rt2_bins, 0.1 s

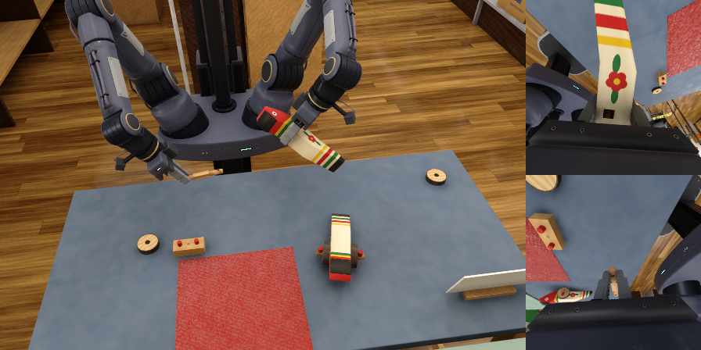R 423 -118 931, -8 51 -86, -99 -16 0, 12. L 400 174 1017, -12 -53 -84, 85 -50 19, 49. Base. Camera 1282 39 1717, -73 5 -69, 11 99 -5

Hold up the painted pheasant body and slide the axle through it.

0 136 133 134 128 128 134 255 131 122 133 113 118 120 165 128 128 128
